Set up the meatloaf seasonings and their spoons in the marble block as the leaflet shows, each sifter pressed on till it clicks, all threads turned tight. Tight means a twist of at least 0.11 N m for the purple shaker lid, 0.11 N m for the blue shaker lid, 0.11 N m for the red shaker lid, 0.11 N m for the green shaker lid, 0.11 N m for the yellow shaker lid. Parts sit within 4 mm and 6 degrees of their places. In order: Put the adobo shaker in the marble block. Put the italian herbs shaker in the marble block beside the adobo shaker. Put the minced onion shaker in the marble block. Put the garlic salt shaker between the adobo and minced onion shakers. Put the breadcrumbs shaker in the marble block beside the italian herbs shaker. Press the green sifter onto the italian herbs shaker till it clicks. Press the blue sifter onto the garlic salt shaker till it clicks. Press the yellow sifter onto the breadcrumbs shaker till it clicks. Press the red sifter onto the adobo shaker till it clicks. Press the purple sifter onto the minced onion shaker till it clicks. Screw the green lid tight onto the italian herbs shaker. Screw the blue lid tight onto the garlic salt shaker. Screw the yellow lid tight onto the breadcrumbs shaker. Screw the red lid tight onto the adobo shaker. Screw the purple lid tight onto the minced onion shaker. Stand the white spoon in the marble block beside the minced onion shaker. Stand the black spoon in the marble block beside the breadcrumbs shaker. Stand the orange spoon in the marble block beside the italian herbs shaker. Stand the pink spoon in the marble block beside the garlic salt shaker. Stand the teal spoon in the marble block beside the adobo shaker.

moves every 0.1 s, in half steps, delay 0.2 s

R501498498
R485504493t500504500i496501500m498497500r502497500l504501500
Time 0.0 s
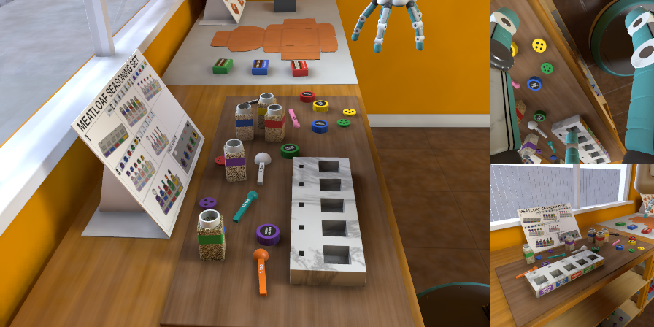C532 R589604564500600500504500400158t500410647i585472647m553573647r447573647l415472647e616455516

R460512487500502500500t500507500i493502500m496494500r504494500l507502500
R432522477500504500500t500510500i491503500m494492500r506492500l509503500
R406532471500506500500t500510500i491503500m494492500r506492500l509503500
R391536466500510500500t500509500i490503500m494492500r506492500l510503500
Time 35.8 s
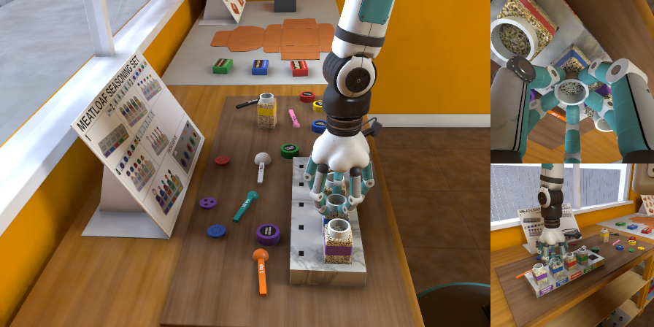C532 R536637433496600497479496402036t500474645i524492644m512518643r483525647l478494643e570478444

R501500503t500512495i485505493m492488493r514481488l516504492
Rt500499500i499500500m499500500r501500500l501500500
Ri500500501m500501500r500501500l499500500
Ri501500500r499501500
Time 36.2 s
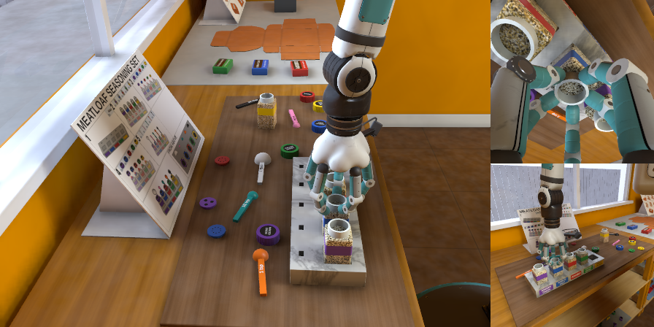C532 R536637433497600497479497402038t500473645i524492644m513519644r483525647l477494644e570478444

Rt500500499m500500499l500500499
Rt500499500i501499500r499502500
Rt500495500i505498501m503504500r497504500l496498500
Rt500492501i509497502m507508502r496504500l491496502
Rt500493501i512496503m507509503l490496502
Ri513496503l493497502
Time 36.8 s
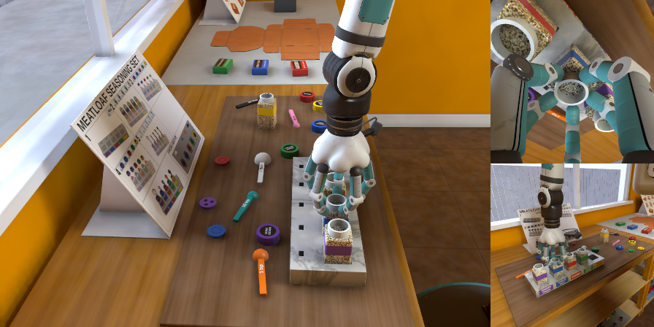C532 R536637433497600497479497402045t500469645i526491644m515522643r481528647l474493644e570479444

R501488509i512496503
R498466518i503499501r500500499
R492452544i498501500
R487456578500498500500i496501500
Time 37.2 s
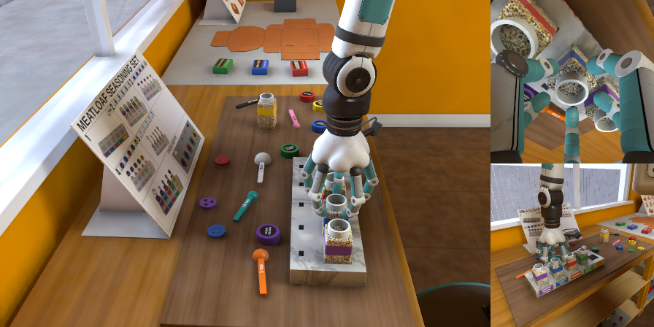C532 R535636434497600497479497402057t500463646i539487647m521529646r478530647l465489646e572476446

R480468605
R475482618501498498500
R473490624501496498500
R473494624
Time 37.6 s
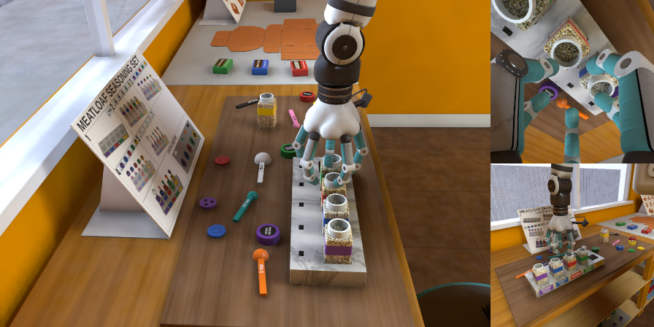C532 R532628452496600497480496402057t500463646i536488647m521529646r478530646l465489646e572471460

R475496625503498499500
R473496624503496499500
R473496624
R475496625503496499500
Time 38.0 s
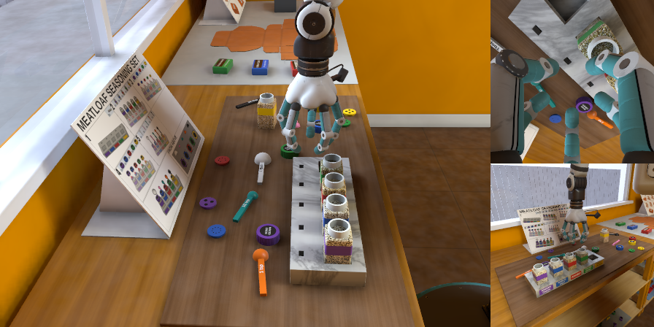C532 R526627479498600497483497402057t500463646i535488647m521529646r478530646l465489646e572473477

R474496622504496499500
R474496622
R474494622502498501500
R476496623503496499500
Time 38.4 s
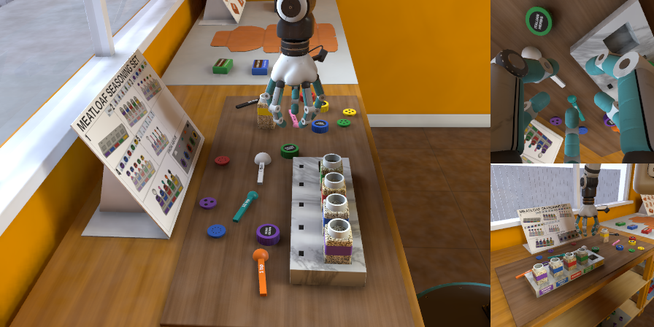C532 R520626506499600498485498401057t500463646i535488647m521529646r478530646l465489646e572478492

R474496622503496499500
R474496622
R474498620502498501500
R474504614502496501500
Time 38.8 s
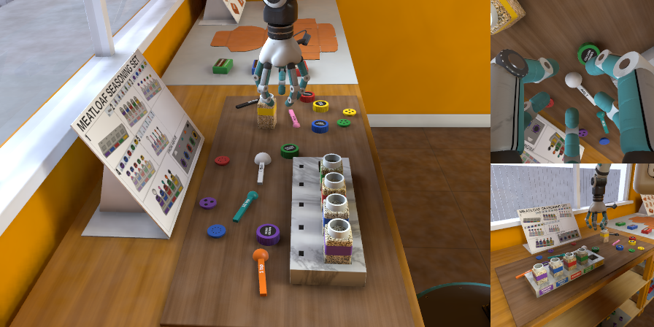C532 R514625534500600499488499401057t500463646i535488647m521529646r478530646l465489646e573487505

R479512594
R486522567
R494520538504500501500
R499508515
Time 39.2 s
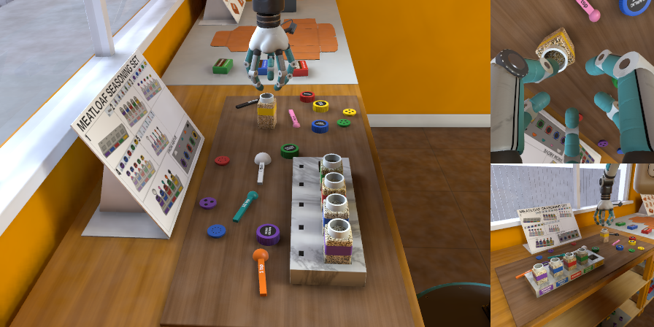C532 R509627557500600499490499401057t500463646i535488647m521529646r478530646l465489646e574501515

R500498500502500501500
hold
hold
R503498499
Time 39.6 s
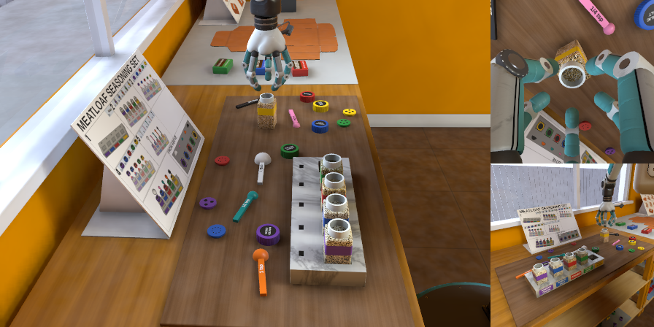C532 R508630560500600500490500401057t500463646i535488647m521529646r478530646l465489646e573503515

hold
R503498497
hold
R503496497
hold
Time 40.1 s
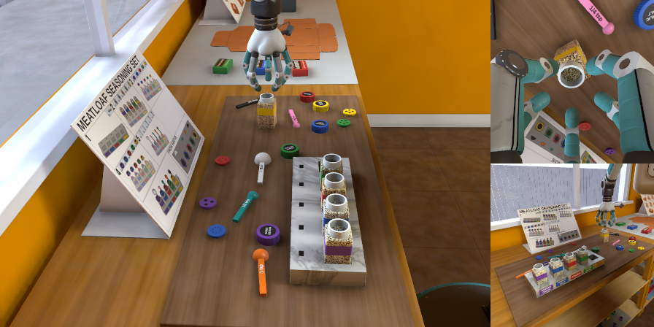C532 R508630560500600500490500401057t500463646i535488647m521529646r478530646l465489646e573503515

hold
R499520497
R497542497
R499548496
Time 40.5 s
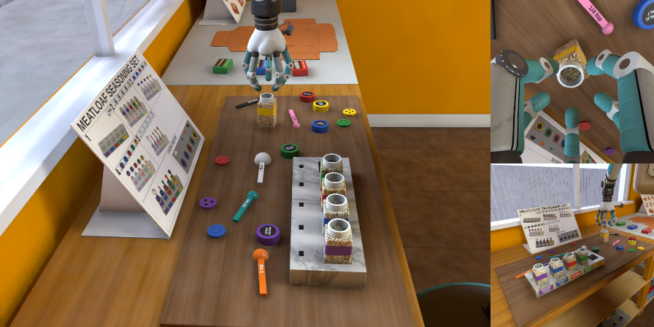C532 R508631560500600500490500401057t500463646i535488647m521529646r478530646l465489646e573504515

R501536498
R503520499
hold
hold
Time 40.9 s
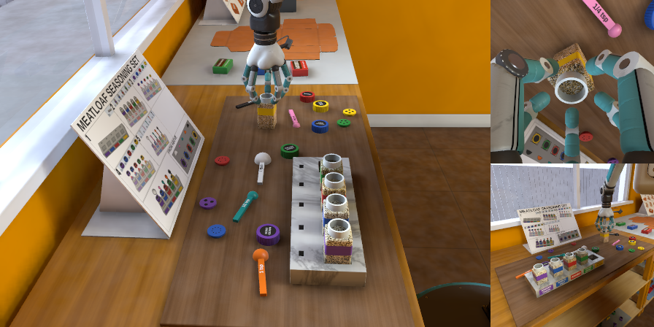C532 R508640560500600500490500401057t500463646i535488647m521529646r478530646l465489646e572511516

hold
Ri498501499m500499500r501499500l501500500
Rt500504500i495502499m498496500r503496500l504501500
Rt500508500i492503500m496494500r505494500l508502500
Rt500510500i490503500m494492500r506492500l510503500
Rt500502500i497501499m498497499r502497499l504501499
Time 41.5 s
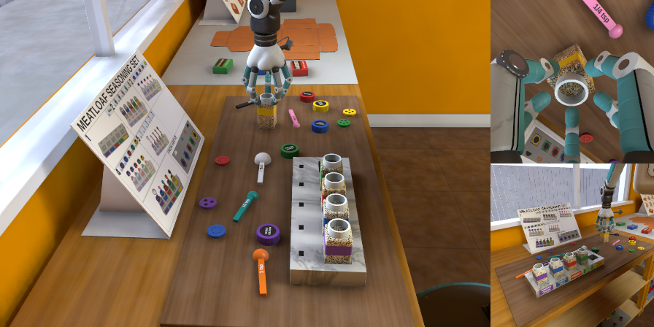C532 R508640560500600500490500401050t500467646i531490646m520526646r481527646l469490646e572511516

Rt500503498i493502497m495494497r504494497l507502497
R504496495t500506497i492503496m493491496r506492496l509503496
R511482480t500507498i491503497m494492497r506492497l510503497
R520466460500498500500t500506499i491502497m495494498r505494498l509503497
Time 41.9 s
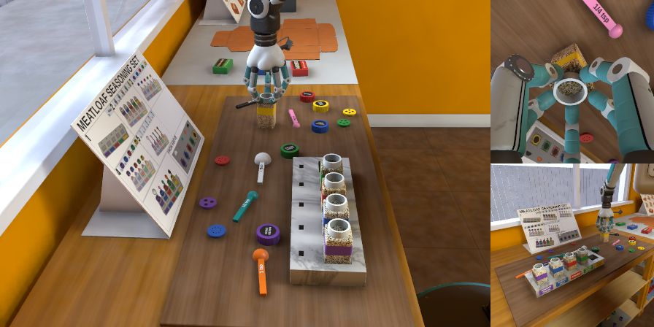C532 R508640560500600500490500401035t500473645i525492645m514520644r486520644l475492645e572511516

R534458431500496500500t500507498i490502496m495493497r505493497l510503496
R544462405500496500500i489503495m495492496r505492496l511503495
R553468391500494500500t500508496i488503494m494491495r506491495l512503494
R555474386500494500500t500509496i487504494r506490495l513503494
